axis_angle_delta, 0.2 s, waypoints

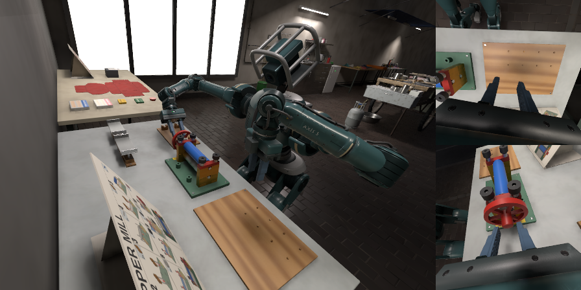R 425 -188 94, 1 74 -67, 100 0 1, 35. L 387 265 174, -1 0 -100, 20 98 0, 38. Base. Camera 790 593 522, -53 -70 -48, -82 56 11

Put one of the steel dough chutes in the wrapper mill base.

right position: 0.8 -1.1 0.5; rotation: -0.20 -0.68 0.71 9.9; gripper: 1.6
left position: 0.0 0.0 0.0
base: 0.0 0.0 0.0
